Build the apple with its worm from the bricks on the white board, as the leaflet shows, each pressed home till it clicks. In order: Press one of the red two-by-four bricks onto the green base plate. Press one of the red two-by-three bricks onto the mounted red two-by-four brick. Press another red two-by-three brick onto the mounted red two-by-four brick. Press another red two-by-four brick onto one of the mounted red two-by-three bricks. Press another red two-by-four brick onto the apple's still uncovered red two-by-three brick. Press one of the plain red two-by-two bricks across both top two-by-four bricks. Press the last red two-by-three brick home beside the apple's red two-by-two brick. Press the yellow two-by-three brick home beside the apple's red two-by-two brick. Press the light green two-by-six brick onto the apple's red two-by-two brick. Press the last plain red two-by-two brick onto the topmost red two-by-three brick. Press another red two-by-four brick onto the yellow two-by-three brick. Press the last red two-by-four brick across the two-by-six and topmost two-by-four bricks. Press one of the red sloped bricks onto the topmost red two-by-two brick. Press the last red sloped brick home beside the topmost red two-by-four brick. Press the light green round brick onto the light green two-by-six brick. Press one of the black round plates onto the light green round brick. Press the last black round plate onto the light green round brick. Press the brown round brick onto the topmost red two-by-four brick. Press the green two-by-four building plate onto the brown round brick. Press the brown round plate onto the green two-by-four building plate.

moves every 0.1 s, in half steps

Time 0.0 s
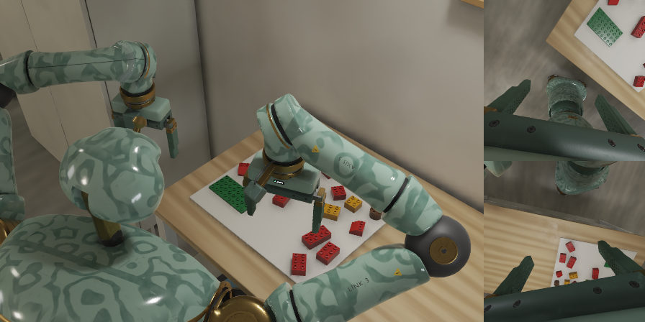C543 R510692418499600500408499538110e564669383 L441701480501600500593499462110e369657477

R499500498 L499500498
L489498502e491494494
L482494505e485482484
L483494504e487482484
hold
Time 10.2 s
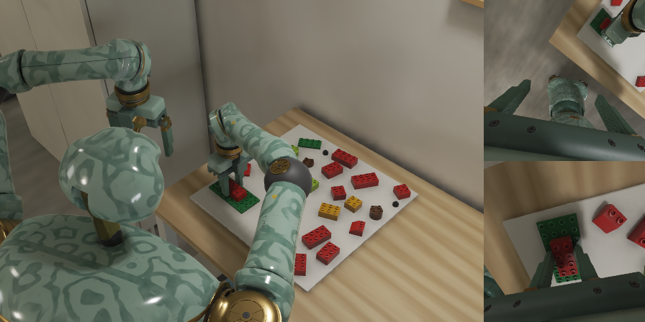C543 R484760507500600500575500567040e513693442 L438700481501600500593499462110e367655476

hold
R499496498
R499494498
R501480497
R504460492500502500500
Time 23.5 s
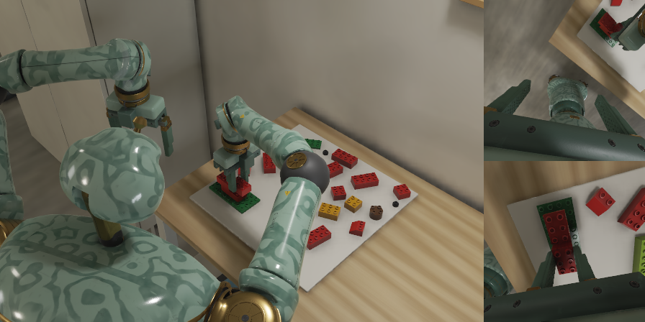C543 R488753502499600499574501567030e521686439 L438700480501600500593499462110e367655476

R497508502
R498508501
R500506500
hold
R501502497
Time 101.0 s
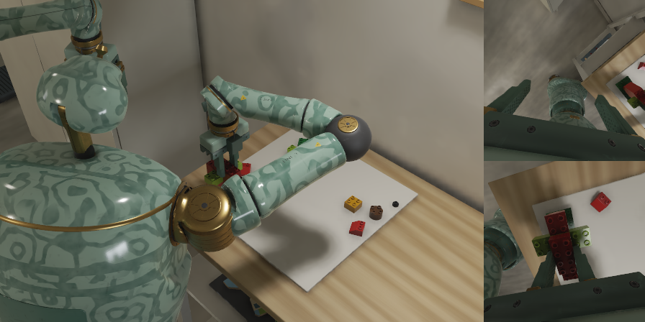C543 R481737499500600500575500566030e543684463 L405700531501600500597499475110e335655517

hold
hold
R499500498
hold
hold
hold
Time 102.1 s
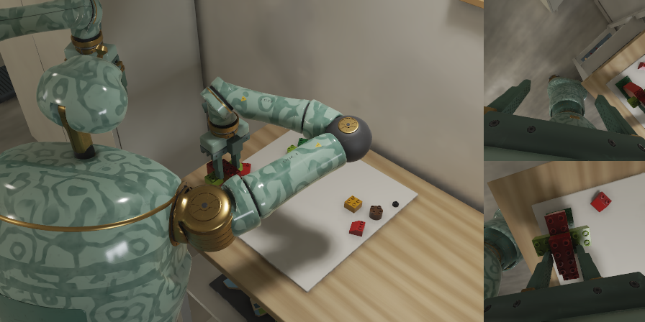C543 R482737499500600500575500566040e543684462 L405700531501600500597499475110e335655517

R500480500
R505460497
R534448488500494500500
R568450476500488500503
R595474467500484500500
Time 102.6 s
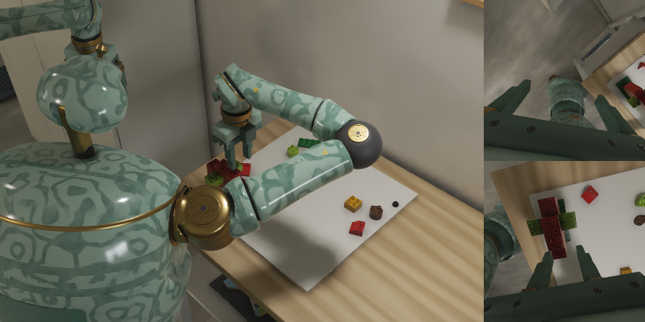C543 R491726495500600501571500570043e547680454 L405700531501600500597499475110e335655517

R608502461499480498500
R611520459499480498500
R610528460499480498500
R611534462499480498500
R609538463499482498500
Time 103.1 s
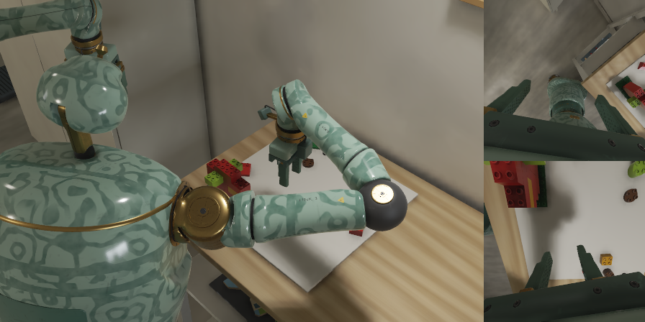C543 R521733485499600501557500582043e554691424 L405700531501600500597499475110e335655517

R608544461499482498500
R604546463498482496500
R602550464498482496500
R602556464499482498500
R592558469499484498500e484528457
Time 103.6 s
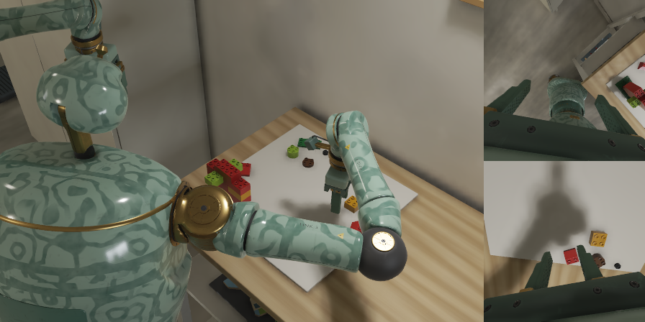C543 R549747475499600500543500590043e551702405 L405700531501600500597499475110e335655517

R580560472499486498500
R551548482501490497500
R526534490
R509518496499498498500
R504506498
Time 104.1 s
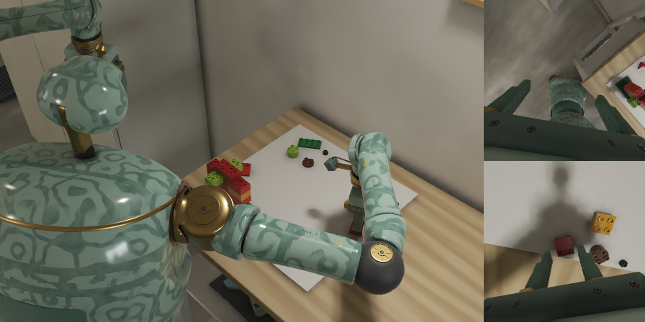C543 R558757472499600500537500593043e549705400 L405700531501600500597499475110e335655517

hold
hold
R499514498
R499528498
R499528498
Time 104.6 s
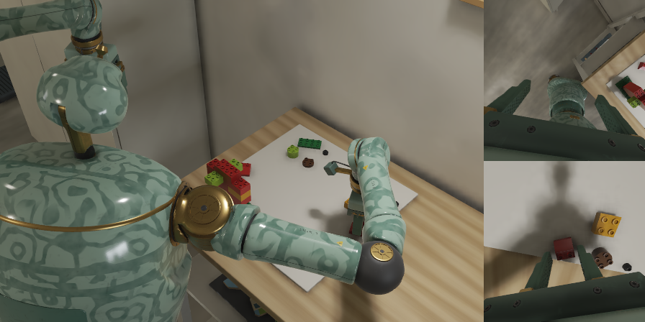C543 R558760471500600500537500593043e549705400 L406700531501600500597499475110e335655517

R500522500
R500514500
R499508498500500500460
R499502498500500500460
R499500498502500499469
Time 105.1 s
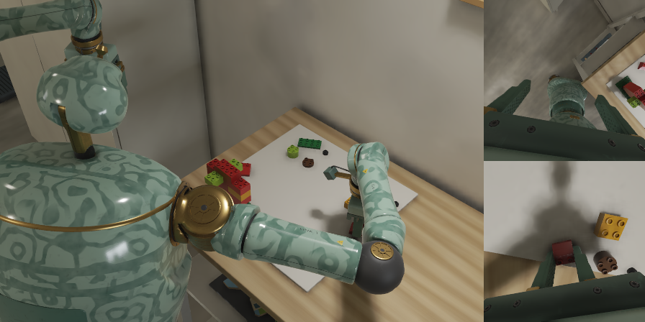C543 R558763471500600500537500593030e549705400 L405700531501600500597499475110e335655517

R500500500
R500496500500500500500
R500480500
R500456500
R496424500
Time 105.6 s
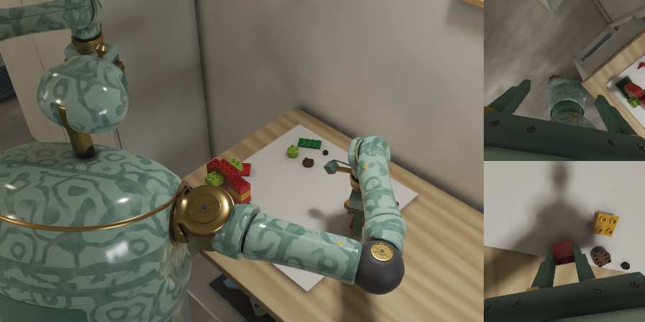C543 R558757472500600500537500593030e549705400 L405700531501600500597499475110e335655517

R488402503500502500500e504490513
R461406516499506498500e509488527
R432420529499510498500e514480542
R413432536498514501500
R403444538499516503500
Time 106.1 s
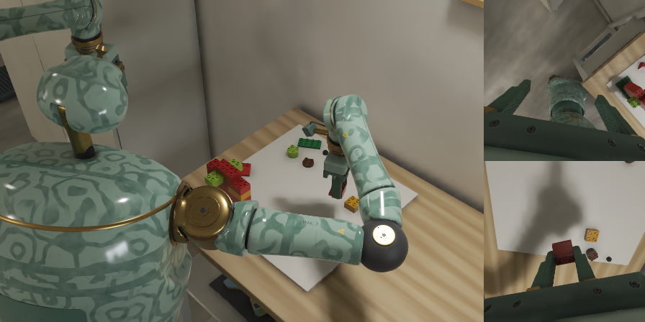C543 R543734478500600500545500589030e552700408 L405700531501600500597499475110e335655517

R398456542501516502500
R397462543501516502500
R394468542501518502500
R392472543501518502500
R392476543501516502500e486456596
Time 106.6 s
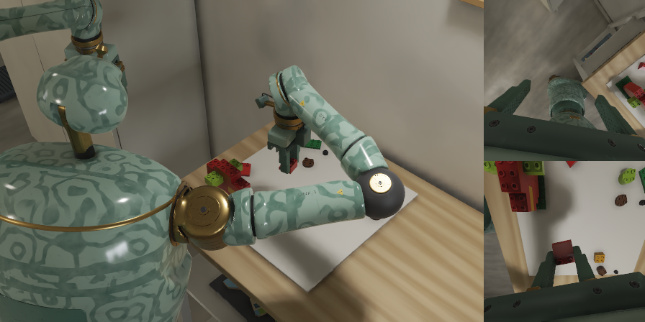C543 R515725490501600500558500581030e553689430 L406700531501600500597499475110e335655517

R390480544501516502500e479454599
R390486544501518502500
R388490545501518502500
R389498547502518504500
R392510543502516504500
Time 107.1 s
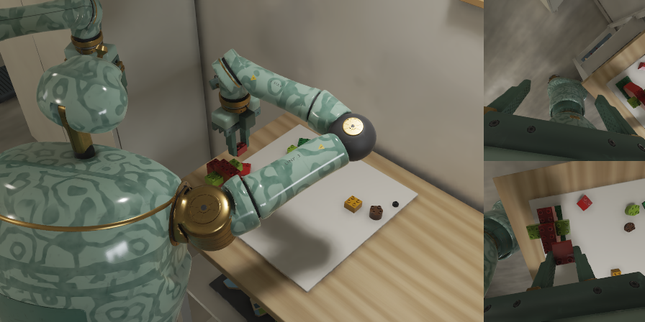C543 R486723503501600500571500571030e544680458 L405700531501600500597499475110e335655517

R406532536501514502500
R429550528501512502500
R463550516
R487538504
R497522499
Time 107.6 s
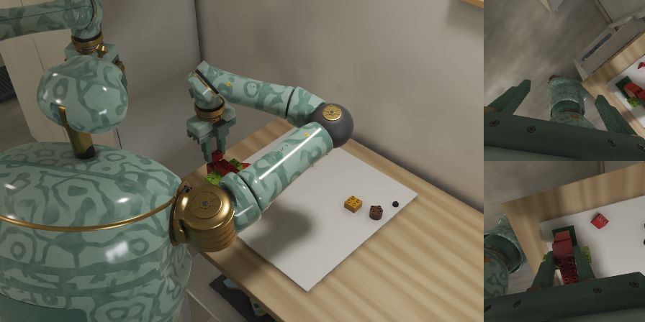C543 R474733508500600500575500566030e536685474 L406700531501600500597499475110e335655517

R500508500
R500502500
hold
hold
R502502495
R503506492
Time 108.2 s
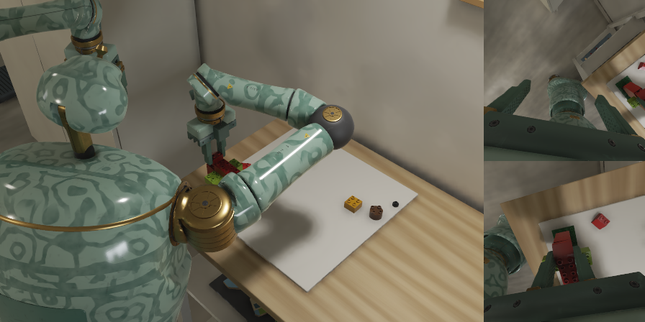C543 R474734507500600500575500566030e537685473 L405700531501600500597499475110e335655517

R501506493
R501504497
R500502500
R499502498
R499504498
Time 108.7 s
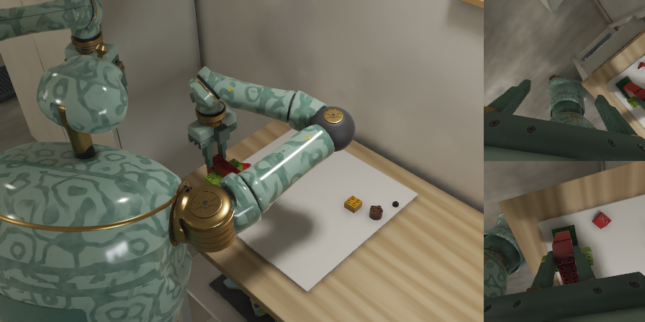C543 R474736507500600500575500566030e537686473 L405700531501600500597499475110e335655517

R499506498
R499508498
R499512498
R499518498
R499520498
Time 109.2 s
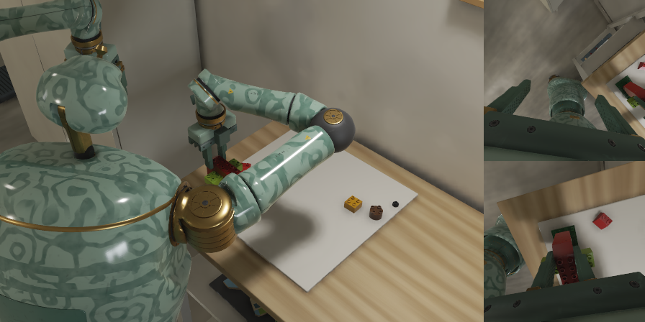C543 R474737507500600500575499566030e537687473 L405700531501600500597499475110e335655517

hold
R499520498
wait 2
R499510498
R499500498500500500510
hold
R499498498
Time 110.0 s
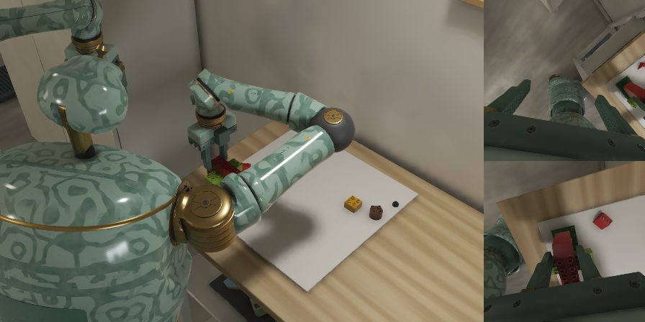C543 R474737507500600500575500566040e537687473 L405700531501600500597499475110e335655517

hold
R502494499
R503478501
R504460505500506500503
R517442521500528500500
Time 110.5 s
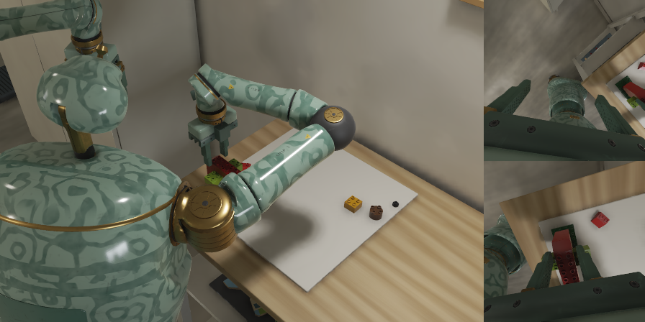C543 R475733507500600500576500565040e537685473 L405700531501600500597499475110e335655517

R534442539500552500500
R547486555500570500500
R553540563500580500500
R548576559500574500500
R541594549502562499500
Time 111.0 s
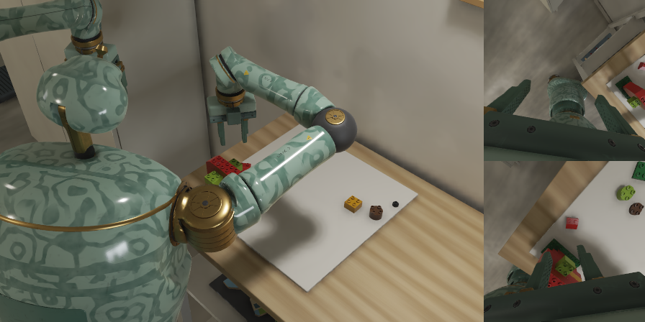C543 R486734521499600499600501509043e538688472 L406700531501600500597499475110e335655517

R528598535502546499500
R518594523502530499500
R507572510502514499500
R501546502
R499520498
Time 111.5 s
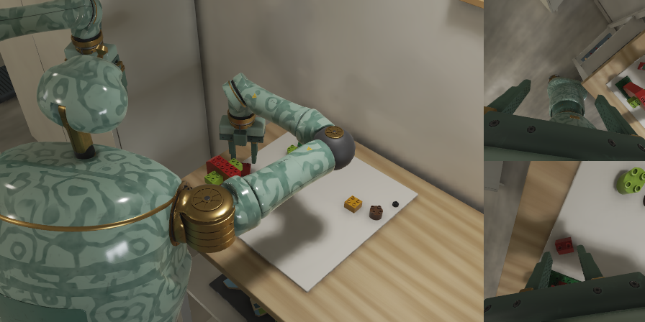C543 R491755527500600500599500484043e538700473 L405700531501600500597499475110e335655517

R499506498500500500500
hold
hold
R501514497
R503528496
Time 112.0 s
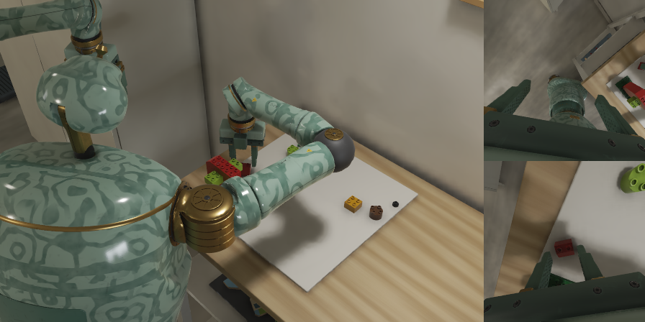C543 R491758527500600500599500484043e538701473 L405700531501600500597499475110e335655517

R501530497
R499524498
R499514498
R499506498502500499460
R500502500502500499460
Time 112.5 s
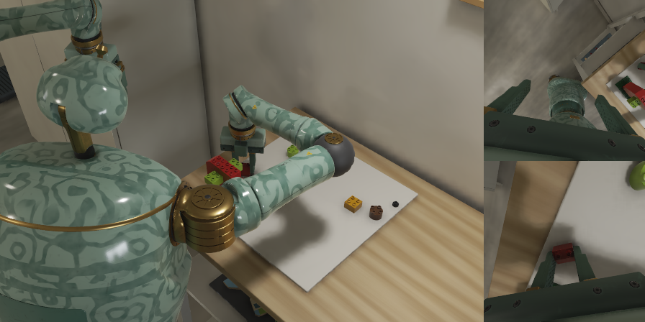C543 R491763527500600500599500483030e538704473 L405700531501600500597499475110e335655517

R500500500500500500469
hold
R499496498
R499480498
R502454499
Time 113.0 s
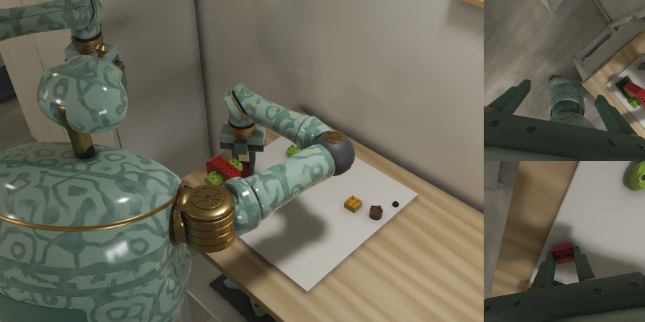C543 R491760527500600500599500483030e538703473 L405700531501600500597499475110e335655517

R502420499
R502392495500496500500
R500384478500486500500
R500388458499472498500
R498406432497454499500
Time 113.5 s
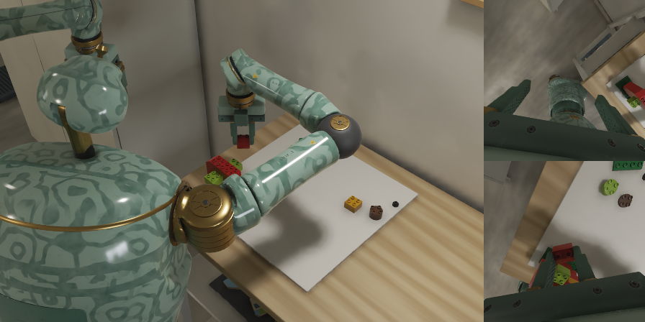C543 R491732520500600501600500499030e540688470 L405700531501600500597499475110e335655517

R498426408497438499500
R497452388498426501500
R496480382498420501500
R497518397497430499500
R497546419497446499500
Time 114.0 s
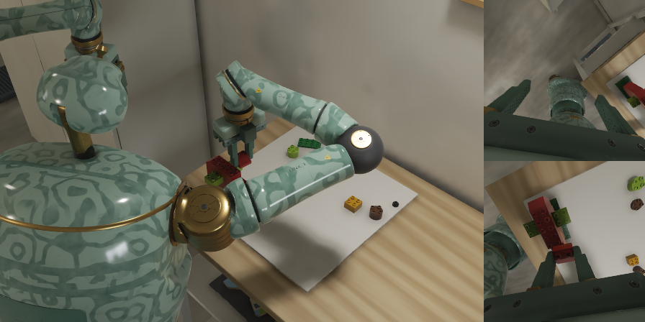C543 R490727493501600501581499559030e547683453 L405700531501600500597499475110e335655517

R497550453496468502500
R498540483
R498524496
hold
R500500500
R500500500
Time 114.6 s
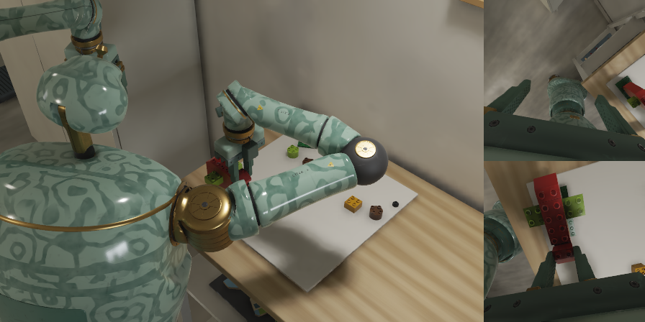C543 R490734489500600500575500566030e549688450 L405700531501600500597499475110e335655517

hold
hold
R496502502
R493506503
R495506503
R497504499
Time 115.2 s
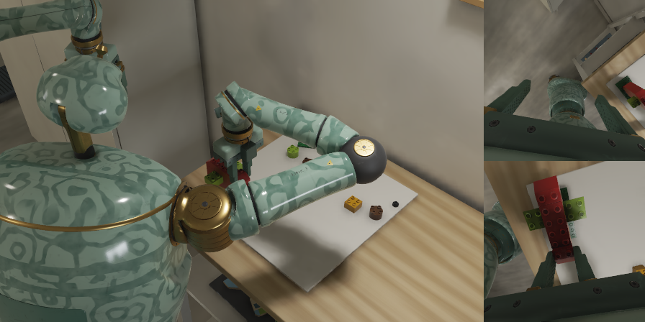C543 R489735490500600500575500566030e549688451 L405700531501600500597499475110e335655517

R499504498
hold
R499504498
R499504498
R499508498
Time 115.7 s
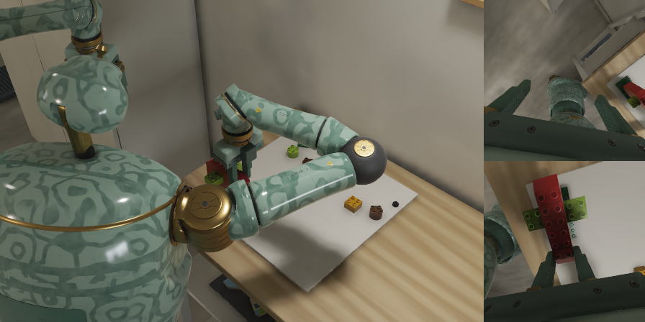C543 R489736490500600500575500566030e549689451 L405700531501600500597499475110e335655517

R500512500
R500518500
R500520500
R499518498
hold
hold
